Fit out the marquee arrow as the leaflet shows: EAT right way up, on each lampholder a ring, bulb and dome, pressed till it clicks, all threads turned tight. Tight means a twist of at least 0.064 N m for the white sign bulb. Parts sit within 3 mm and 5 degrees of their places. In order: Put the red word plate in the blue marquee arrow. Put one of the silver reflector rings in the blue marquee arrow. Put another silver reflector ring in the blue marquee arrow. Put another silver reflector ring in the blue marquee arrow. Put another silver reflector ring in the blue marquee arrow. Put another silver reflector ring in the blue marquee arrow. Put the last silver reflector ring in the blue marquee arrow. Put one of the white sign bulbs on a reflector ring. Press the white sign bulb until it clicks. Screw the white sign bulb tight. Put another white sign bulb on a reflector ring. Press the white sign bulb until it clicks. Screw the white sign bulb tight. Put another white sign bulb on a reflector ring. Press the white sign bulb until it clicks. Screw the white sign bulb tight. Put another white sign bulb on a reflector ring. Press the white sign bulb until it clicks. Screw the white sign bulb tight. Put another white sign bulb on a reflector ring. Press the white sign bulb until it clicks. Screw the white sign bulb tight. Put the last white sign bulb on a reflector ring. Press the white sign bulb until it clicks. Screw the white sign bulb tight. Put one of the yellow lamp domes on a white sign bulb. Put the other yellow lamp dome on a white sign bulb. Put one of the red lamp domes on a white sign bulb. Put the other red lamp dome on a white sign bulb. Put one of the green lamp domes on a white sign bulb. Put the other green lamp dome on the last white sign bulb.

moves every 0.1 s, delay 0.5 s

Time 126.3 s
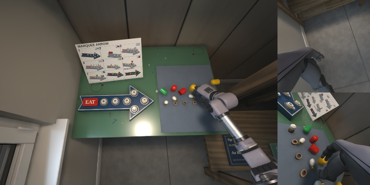C569 R601707320518597513443499582036t515521624i523573626m505572625r489540566l473538559e617637218 L462771136530561427520421442096t515512623i526395624m505394625r484394622l460398603e467644147

R518514499508488493500
R515512500507489494500
R510510501505492496500
R505507501503496498500
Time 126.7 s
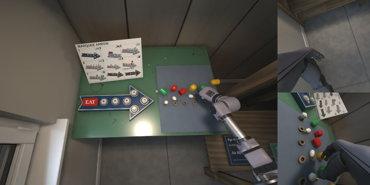C569 R609713321527592529427499568036t515521624i523573626m505572625r489540566l473538559e618636218 L462771136530561427520421442096t515512623i526395624m505394625r484394622l460398603e467644147

R502505500
hold
R500501500
hold
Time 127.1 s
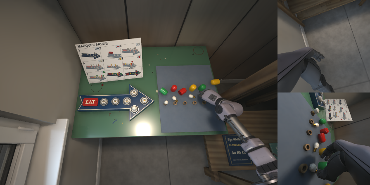C569 R616718322529585544416500555036t515521624i523573626m505572625r489540566l473538559e620634219 L462771136530561427520421442096t515512623i526395624m505394625r484394622l460398603e467644147

hold
hold
R501507501
R502513503
R503518505499500500500
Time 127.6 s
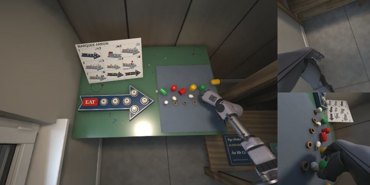C569 R617720322529584547415500553036t515521624i523573626m505572625r489540566l473538559e620634220 L462771136530561427520421442096t515512623i526395624m505394625r484394622l460398603e467644147

R504520505t500502500i500497500m500498500
R503515504t500505500i499493500m500495500
R501509502t500509500i499490500m500492500
R501504501t500510500i499493500m500495500
Rt500504500i499494499m500495500
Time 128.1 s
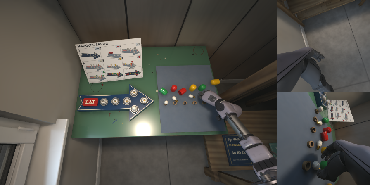C569 R618723322529584546415500553036t515521624i523573626m505572625r489540566l473538559e618636222 L462771136530561427520421442096t515512623i526395624m505394625r484394622l460398603e467644147

Rt501500500i500497499m500499500
Rt501507498i499494498m500497499r500500499l500500499
Rt502515495i499492497m500495497r500500497l500500497
Rt502520494i499490497m500492497
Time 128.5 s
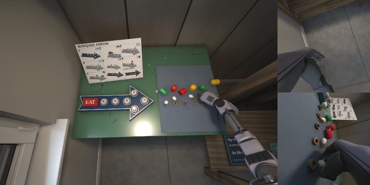C569 R619729324529584546415500553026t515526624i522566626m505568625r489540566l473538559e614638227 L462771136530561427520421442096t515512623i526395624m505394625r484394622l460398603e467644147

R500499500500501501500m500493497r500500497
R499492500499501501500i499489497r500500497l500500498
R498484499498501501500t502512497i499492498m500495499l500500498
R495480498496501504500r500500497l500500498
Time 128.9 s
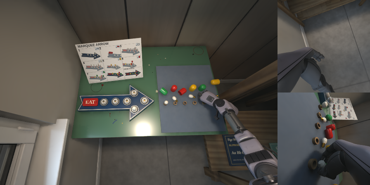C569 R619729324529584546415500553021t515527625i522563625m505564625r489540566l473538559e614638227 L462771136530561427520421442096t515512623i526395624m505394625r484394622l460398603e467644147

R490479497493502507500r500501497l500501498
R487481496490504510500m500495498l500501498
R484484494488505512500
R483485494488505513500r500501498l500501498
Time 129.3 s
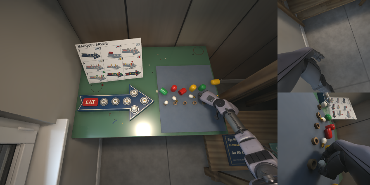C569 R619728324528585545416500554018t514529624i522563625m505563625r489540562l473538556e615638227 L462771136530561427520421442096t515512623i526395624m505394625r484394622l460398603e467644147

R483486494488504513500t501514496i499491498
R485487494489504513500t501516495i499490497m500494497
R484486494489505514500t501514496i499491497m500495498r500501499l500501499
R484486494490506515500t501513496i499492497m500496498
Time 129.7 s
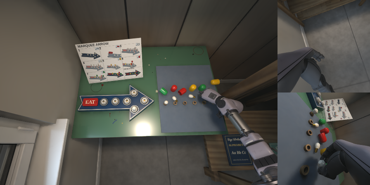C569 R615720322522591535418498557019t515529624i522563626m505563625r488541558l473539553e620634224 L462771136530561427520421442096t515512623i526395624m505394625r484394622l460398603e467644147

R485487494490506515500
R485487494490506515500t502514496m500495498
R485488494491505514500t502513496m500495498
R488490495493504511500
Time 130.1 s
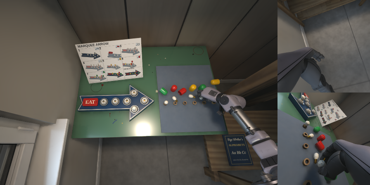C569 R607714319506598518423493563019t514529624i522563626m505563625r488542556l472540551e624630225 L462771136530561427520421442096t515512623i526395624m505394625r484394622l460398603e467644147

R492493496495503508500
R496496499498502505500t502513497
hold
hold
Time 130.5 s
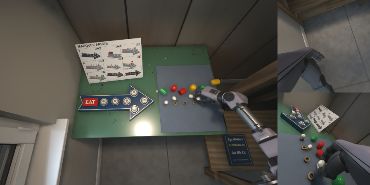C569 R600708316485599503431487571019t514529624i522563625m505563625r488543556l472541551e627626227 L462771136530561427520421442096t515512623i526395624m505394625r484394622l460398603e467644147

hold
B500500503
B501501510
B501503522
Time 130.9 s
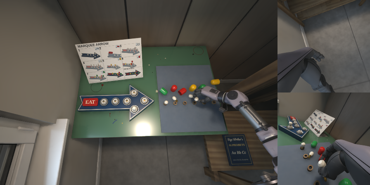C569 R595705314473596497437484576019t514529624i522563625m505563625r488543556l472541551e629624227 L462771136530561427520421442096t515512623i526395624m505394625r484394622l460398603e467644147

R499500500 B502504533
B503505544
B504506553
B504507562
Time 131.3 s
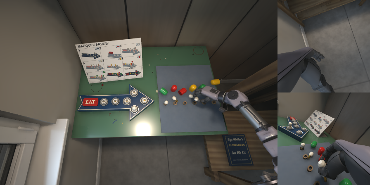C569 R595705314472596497437484576019t514529624i522563625m505563625r488543556l472541551e629624227 L462771136530561427520421442096t515512623i526395624m505394625r484394622l460398603e467644147

B504508568
B505509573
B505509576
B505509578
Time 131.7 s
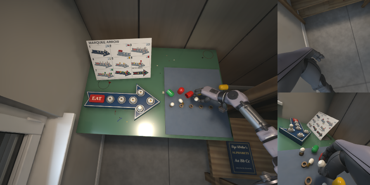C568 R586703321472596497435484574019t514529624i522563625m505563625r488543556l472541551e621622235 L456769140532561427521421443096t515512623i526395624m505394625r484394622l460398603e461642152

B505509578
B505509576
B505509574
B505508569
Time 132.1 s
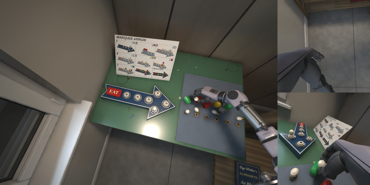C569 R596705318473596496434484573019t514529624i522563625m505563625r488543556l472541551e632625232 L469772135533561428522421443096t515512623i526395624m505394625r484394622l460398603e473645147

B504507562
B503506554
B503505546
B502504534
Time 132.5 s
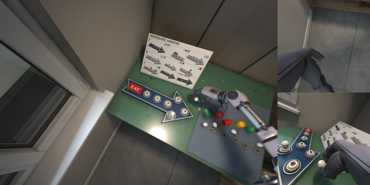C569 R591705320473596497435484574019t514529624i522563625m505563625r488543556l472541551e627625234 L463772139532561427521421443096t515512623i526395624m505394625r484394622l460398603e468645150

Rt503513496i499492498 B502503523
B501501512
hold
hold
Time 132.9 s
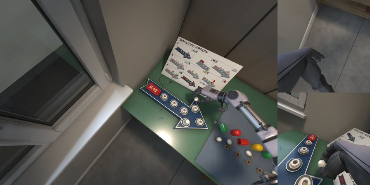C568 R592701322473596497436484575019t514529624i522563625m505563625r488543556l472541551e626621236 L460768143531561427520421443096t515512623i526395624m505394625r484394622l460398603e465641155

hold
hold
hold
hold
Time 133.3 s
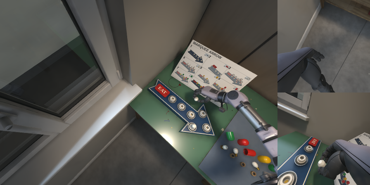C569 R596702318473596497436484575019t515529624i522563626m505563625r488543556l472541551e631621232 L464768139531561427520421443096t515512623i526395624m505394625r484394622l460398603e470641150

R497500499497501503500
R493500498493502506500
R489501497489502509500
R487501496487503511500
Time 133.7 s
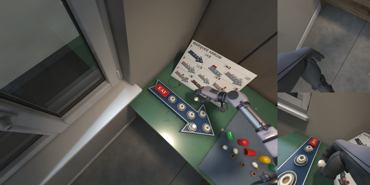C569 R596702318472596497436484575019t515529624i522563626m505563625r488543556l472541551e631621232 L464768139531561427520421443096t515512623i526395624m505394625r484394622l460398603e470641150

R486501495486503512500
R487502495486503512500
R486502495486502513500
R485502495486502513500t501513497m500496499
